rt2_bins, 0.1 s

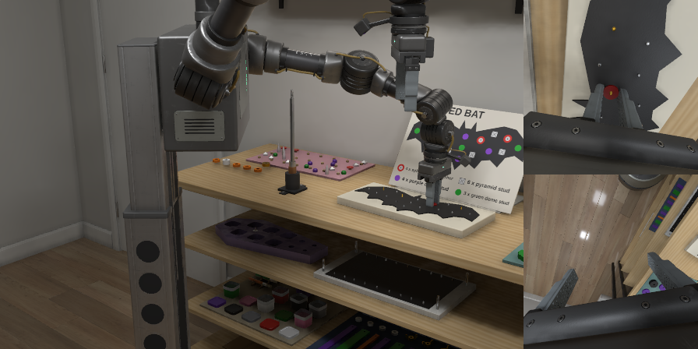R 477 -416 450, 0 0 -100, 0 100 0, 110. L 659 173 40, 0 0 -100, -64 -77 0, 23. Base. Camera 286 -1647 679, -6 95 -29, 100 6 -2

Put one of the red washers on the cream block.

0 128 128 128 128 128 128 0 128 128 128 128 128 128 166 128 128 128
